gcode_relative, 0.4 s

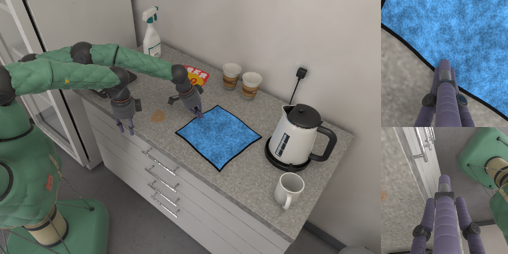R 519 40 88, 0 0 -100, -41 -91 0, 34. L 814 159 19, 38 -1 -93, 16 -98 8, 2. Camera 670 -726 906, 8 68 -73, 99 -10 2

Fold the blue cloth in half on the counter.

T2 G91 G1 X-2.0 Y2.5 Z-3.9 A0.0 B0.0 C0.0 S0.5
